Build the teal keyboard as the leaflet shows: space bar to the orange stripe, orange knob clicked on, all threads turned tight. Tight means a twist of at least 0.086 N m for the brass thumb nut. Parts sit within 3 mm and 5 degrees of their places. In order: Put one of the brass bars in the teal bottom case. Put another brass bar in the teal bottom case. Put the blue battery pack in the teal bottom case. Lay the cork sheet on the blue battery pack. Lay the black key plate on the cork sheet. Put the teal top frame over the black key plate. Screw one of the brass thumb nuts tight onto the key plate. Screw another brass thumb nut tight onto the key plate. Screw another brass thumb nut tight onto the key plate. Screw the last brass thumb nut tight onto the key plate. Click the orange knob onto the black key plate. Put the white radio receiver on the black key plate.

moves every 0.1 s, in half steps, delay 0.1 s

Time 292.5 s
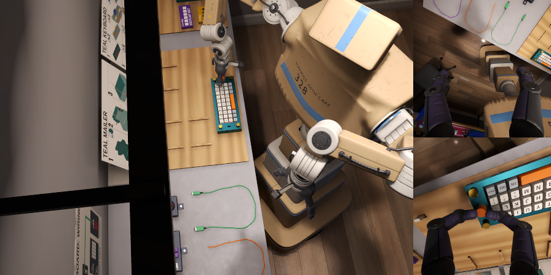C565 R502895500500600500473500404013t500484630i500513631e501786540 L549790339500600500445500583126t500575646i500426647e602720328

R502504501
hold
hold
R503498499
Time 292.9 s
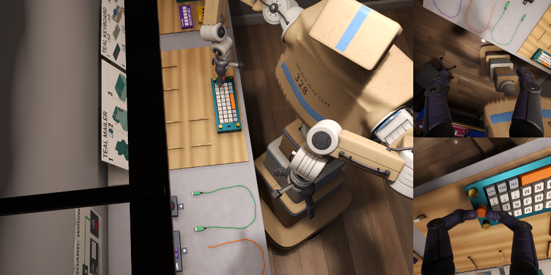C565 R502895500500600500473500404013t500484629i500513631e501786540 L549790339500600500445500583126t500575646i500426647e602720328

hold
R503496499i500485491
R503494499
hold
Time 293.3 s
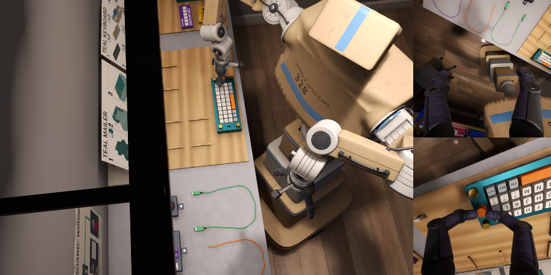C565 R502895500500600500473500404012t500484629i500513631e501786540 L548790339500600500445500583126t500575646i500426647e602720328

hold
Rt500506496i500488493
Rt500502499i500496498
Rt500499500i500501500
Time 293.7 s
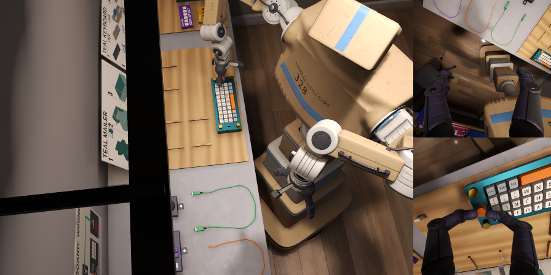C565 R502895500500600500473500404012t500484630i500513631e501786540 L548790339500600500445500583126t500575646i500426647e602720327

Rt500497500i500503500
Rt500494500i500506500
Rt500495500i500508499
Ri500506499
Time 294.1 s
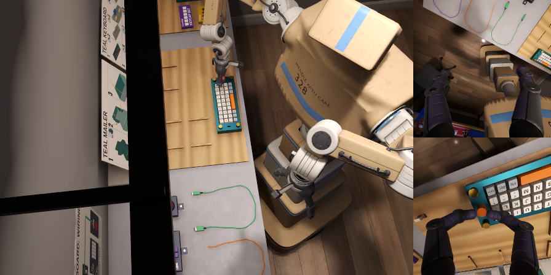C565 R502895500500600500473500404020t500480630i500517632e502785540 L549790339500600500445500583126t500575646i500426647e602720328

Ri500503499
hold
Ri500499500
R502494501
R503478507
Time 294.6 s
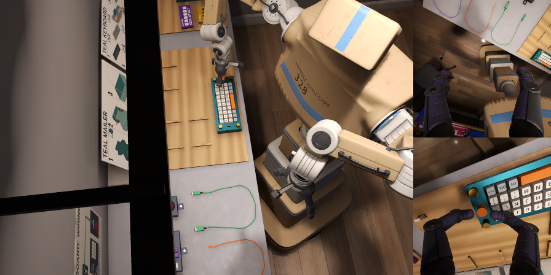C565 R502895500500600500473500404026t500478630i500521631e502785540 L548790339500600500445500583126t500575646i500426647e602720328

R502462518500496500500
R502466547500486500500
R502478574500478500500
R502490589500476500500
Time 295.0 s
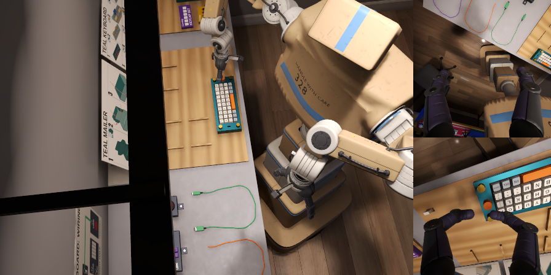C565 R502889505500600500478500403025t500479630i500520631e506780545 L548790339500600500445500583126t500575646i500426647e602720328

R500494592499474502500
R499496594499474502500
R500498592500474500500
R502508582500476500500
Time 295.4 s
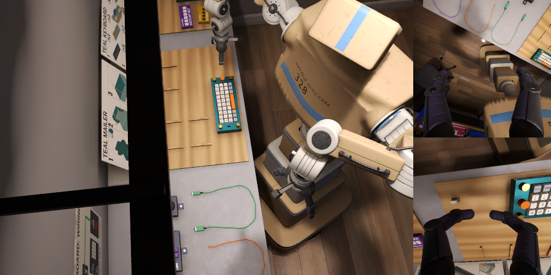C565 R502888525500600500496500400025t500479630i500520631e515769550 L549790339500600500445500583126t500575646i500426647e602720328

R502520572500480500500
R502528543500488500500
R501530516
R503520502502498501500
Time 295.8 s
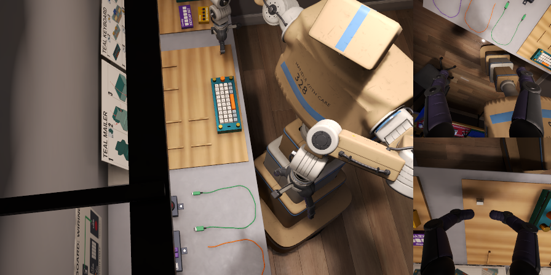C565 R501893540501600499511499401025t500479630i500520631e515769551 L549790339500600500445500583126t500575646i500426647e602720327

hold
hold
hold
hold
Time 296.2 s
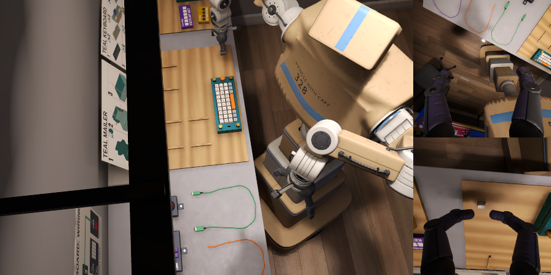C565 R502896540500600500512500401025t500479630i500520631e514771550 L548790339500600500445500583126t500575646i500426647e602720327

hold
hold
R500498500
R502504501
R502508501499502502500
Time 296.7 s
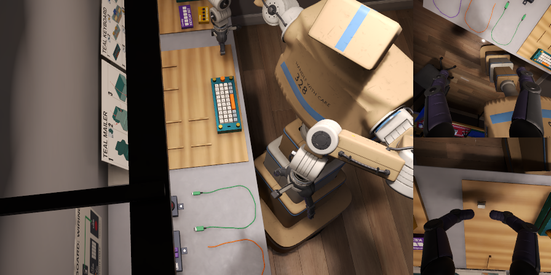C565 R501896541500600500512500401025t500479630i500520631e514771550 L548790339500600500445500583126t500575646i500426647e602720327

R502508501
R503506502
R503508499
R503508499
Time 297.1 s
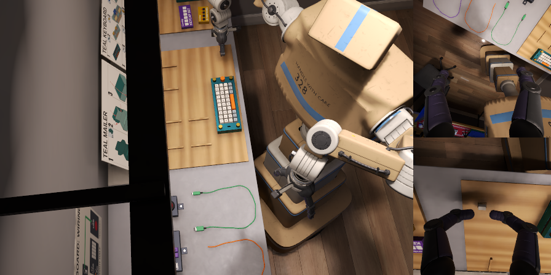C565 R501898541500600500511500401025t500479630i500520631e513773549 L548790339500600500445500583126t500575646i500426647e602720327

R503508499
R503508499
R503508499
R503506499
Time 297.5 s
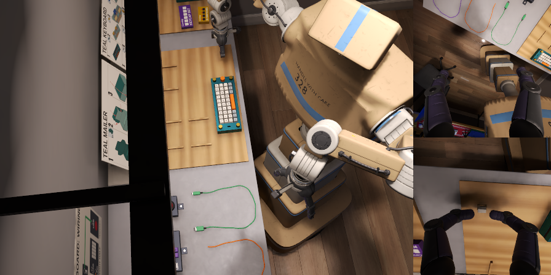C565 R501901541500600500511500401025t500479630i500520631e511775549 L548790339500600500445500583126t500575646i500426647e602720327

hold
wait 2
Rt500505500i500495500
hold
Ri500495500
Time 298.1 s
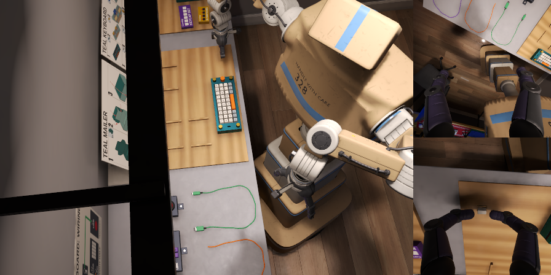C565 R501902541500600500511500401024t500479630i500520631e511776548 L549790339500600500445500583126t500575646i500426647e602720327

Rt500503500i500495500
Ri500495500
Rt500503500i500495500
Rt500503500i500495500
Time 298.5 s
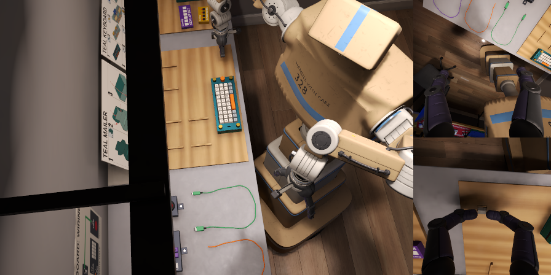C565 R501902541500600500511500401013t500484630i500514631e511776548 L548790339500600500445500583126t500575646i500426647e602720327

Rt500501500i500498500
Rt500502498i500494496
Rt500505496i500489493
Rt500508495i500486491
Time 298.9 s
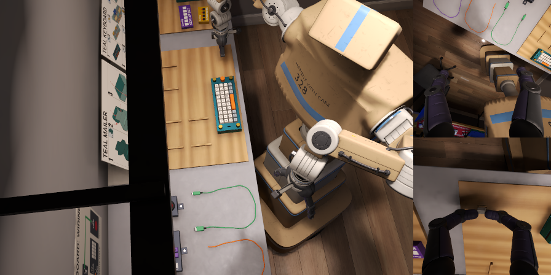C565 R501902541500600500511500401010t500485630i500512631e511776548 L549790339500600500445500583126t500575646i500426647e602720327

hold
Rt500510495i500486492
Rt500510494
hold
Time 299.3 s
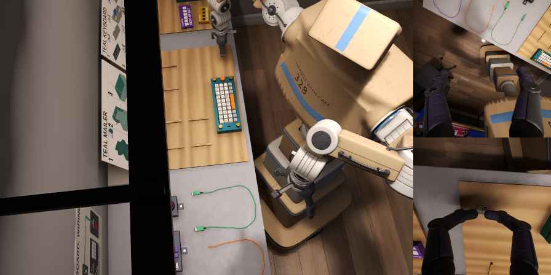C565 R501902541500600500511500401010t500485630i500511630e511776548 L548790339500600500445500583126t500575646i500426647e602720327

hold
R503484499
R503470499
R503452499
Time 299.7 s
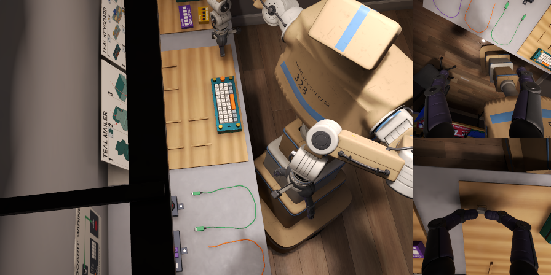C565 R501901541500600500511500401010t500485630i500511631e512775549 L548790339500600500445500583126t500575646i500426647e602720327

R502438494e536458518
R504436476500490500500
R506440456500478500500
R507460427501466498500
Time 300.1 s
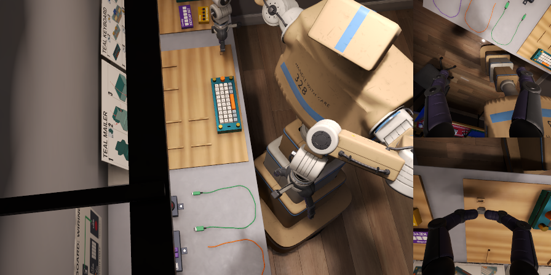C565 R502889539499600500514500401010t500485630i500511631e518766552 L549790339500600500444500583126t500575646i500426647e602721328

R508486404499456497500
R511498396498452499500
R511498396500452500500
R511498396500452500500
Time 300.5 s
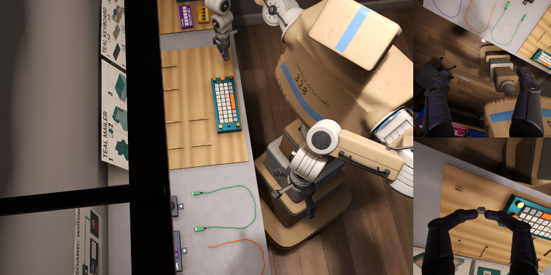C565 R503884520500600500542500409010t500485630i500511631e515768550 L548790339500600500444500583126t500575646i500426647e602721328

R511498396500452500500
R511498396500450500500
R510498397500452500500e434568430
R511498396501452498500
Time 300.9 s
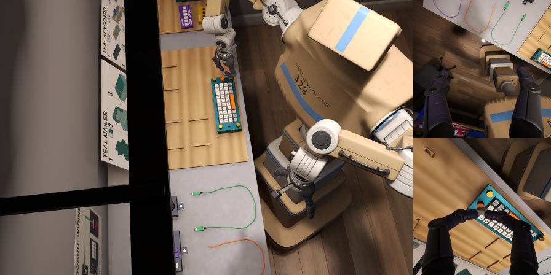C565 R505884498500600500572500431010t500485630i500511631e504782543 L549790339500600500445500583126t500575646i500426647e602721328

R509498395500452500500
R512500397500452500500e439552383
R512498397500452500500e440528372
R511496399502454501500e446508363
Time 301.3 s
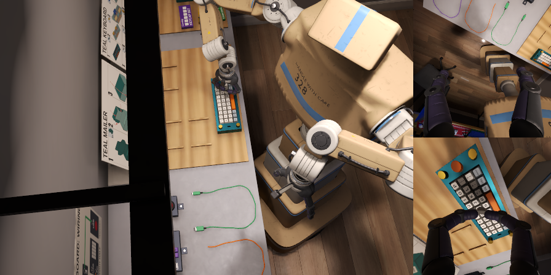C565 R506884475500600499592500462010t500485630i500511631e489795522 L548790339500600500445500583126t500575646i500426647e602720328

R511498396502452501500e455494360
R510500400500454500500e471478366
R510504407501456498500e484480382
R509516438500470500500e499502427
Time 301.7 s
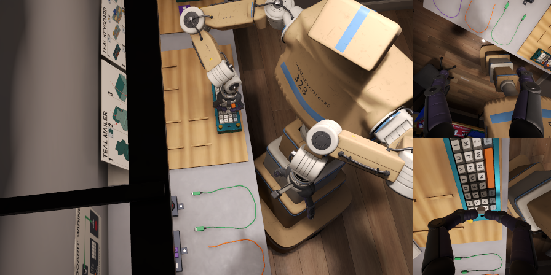C565 R508885453500600500600500496010t500485630i500511631e480794492 L548790339500600500445500583126t500575646i500426647e602720328

R507526468500486500500e505518467
R503520492498496499500e505512493
hold
hold
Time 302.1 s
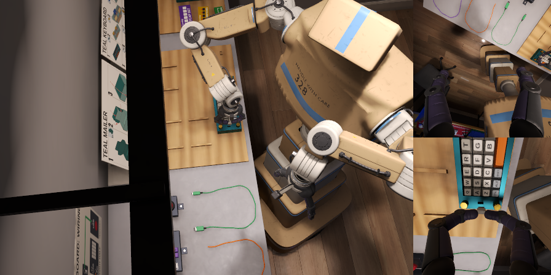C565 R509889444500600501599500511010t500485630i500511631e480796482 L549790339500600500445500583126t500575646i500426647e602720327

hold
hold
hold
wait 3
R503498502
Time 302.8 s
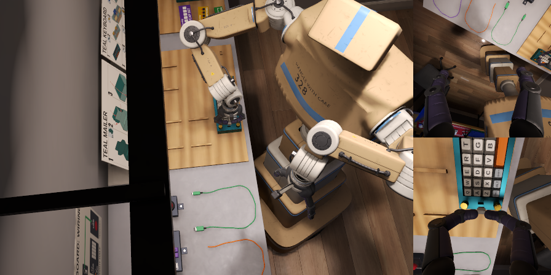C565 R509889444500600500599500511010t500485630i500511631e480796482 L549790339500600500445500583126t500575646i500426647e602720327

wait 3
R502500501
R501504503
R501506503
R501508503
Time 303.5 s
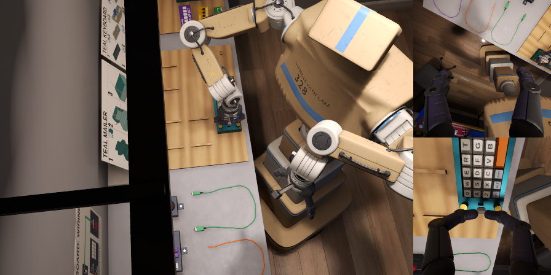C565 R509890445500600500599500511010t500485630i500511631e480796483 L549790339500600500445500583126t500575646i500426647e602720327

R502508501
R502506501
R502506501
R502508501
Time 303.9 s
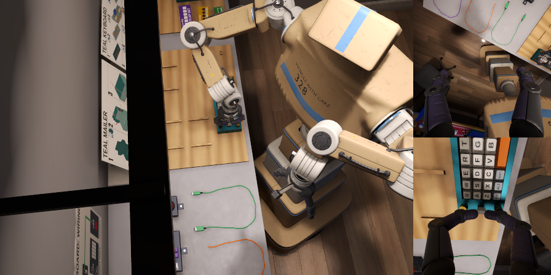C565 R509892445500600500599500511010t500485630i500511631e481797483 L549790339500600500445500583126t500575646i500426647e602720327

R502506501
R502504501
R502502501
R502496501t500510493i500486493
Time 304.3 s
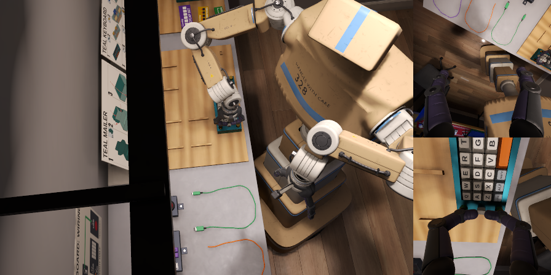C565 R508894445500600500599500511010t500485630i500511630e481798483 L549790339500600500445500583126t500575646i500426647e602720327

hold
hold
hold
hold
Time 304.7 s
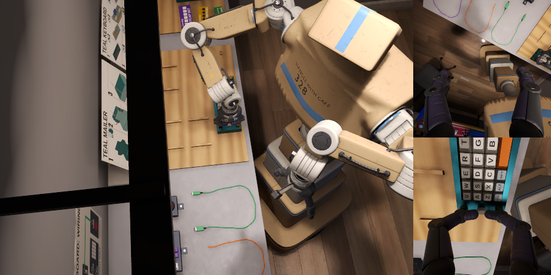C565 R508894445500600500599500511010t500486629i500512632e481798483 L549790339500600500445500583126t500575646i500426647e602720327

hold
hold
R503496499500506500500t500508496i500484490
R503496499502510501500
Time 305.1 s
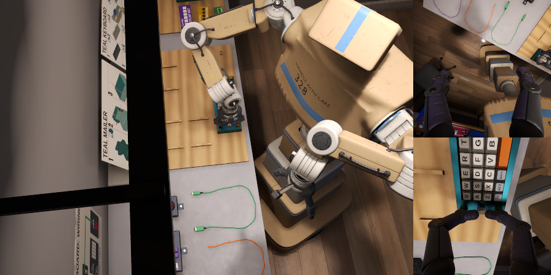C565 R508894445500600500599500510010t500486629i500512633e481798483 L549790339500600500445500583126t500575646i500426647e602720327

hold
R503500499499502502500
R502502501
R502502501
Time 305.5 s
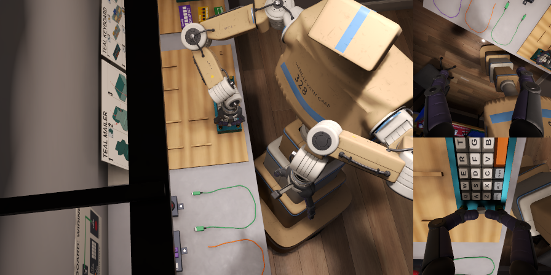C565 R509894445500600500600500506010t500486629i500512633e481799483 L549790339500600500445500583126t500575646i500426647e602720327

R502502501
R502498501
R502496501
Ri500483488
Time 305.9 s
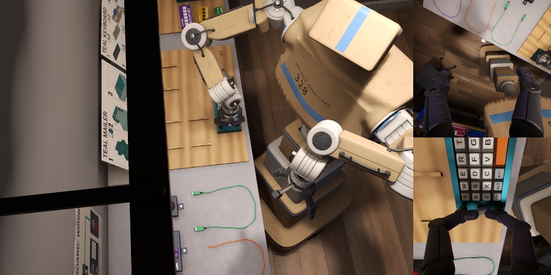C565 R509894445499600500600501506010t500486629i500512633e481799483 L549790339500600500445500583126t500575646i500426647e602720327

hold
hold
hold
hold
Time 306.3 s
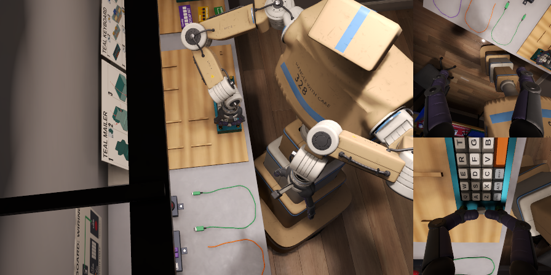C565 R509894445499600500600501506010t500486629i500512632e481799483 L549790339500600500445500583126t500575646i500426647e602720327

hold
R503496499500498500500
hold
R502498501500498500500
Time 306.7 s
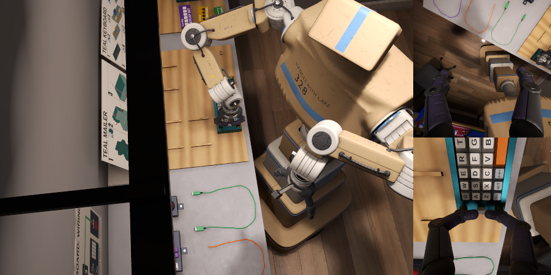C565 R509894445500600500600500507010t500486630i500512632e481799483 L549790339500600500445500583126t500575646i500426647e602720327

hold
R503498502500498500500
hold
hold
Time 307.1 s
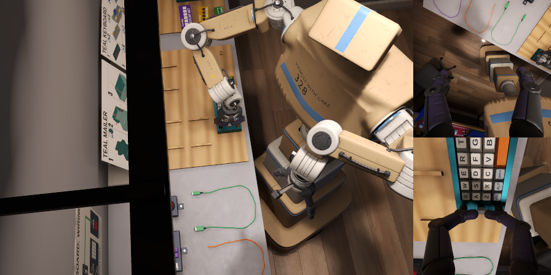C565 R509894445500600500600500508010t500485630i500512632e481799483 L549790339500600500445500583126t500575646i500426647e602720327

R504498501500498500500
hold
R504498501500498500500
hold
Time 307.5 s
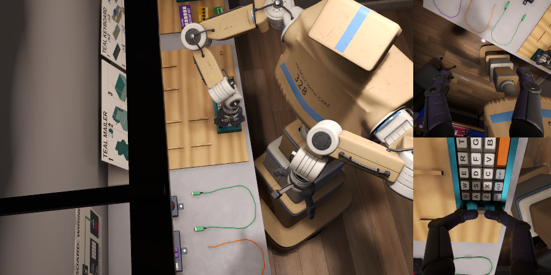C565 R509894445500600500600500509010t500485630i500511632e481799483 L549790339500600500445500583126t500575646i500426647e602720327

R504498501500498500500
hold
hold
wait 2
R502498501
